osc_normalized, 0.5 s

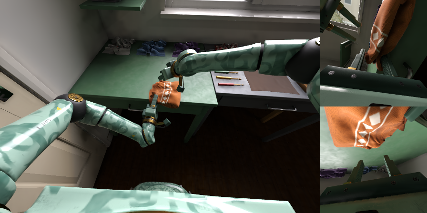R 658 1 864, 53 39 -75, -55 83 5, 54. L 559 45 784, 99 -15 0, 0 -1 -100, 45. Base. Head 3 55. Camera 181 4 1263, 57 3 -82, 5 -100 0

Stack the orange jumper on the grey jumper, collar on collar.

[0.027, 0.067, -0.039, -0.016, -0.020, -0.056, 0.02, -0.006, 0.005, -0.015, 0.001, -0.007, 0.000, 0.34, 0.000, 0.000, 0.000, 0.000, 0.000]
